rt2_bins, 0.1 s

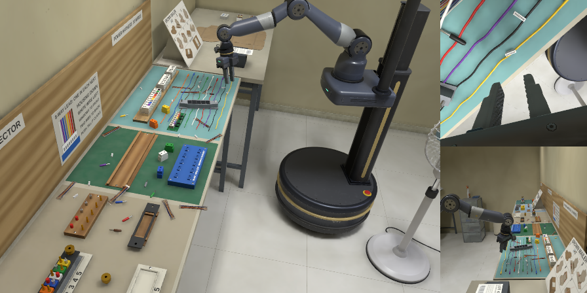R 658 69 80, -19 17 -97, -68 -74 0, 29. Base. Camera 835 1771 922, -8 -81 -59, -100 4 8

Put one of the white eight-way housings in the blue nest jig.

0 128 127 123 128 128 133 189 128 128 128
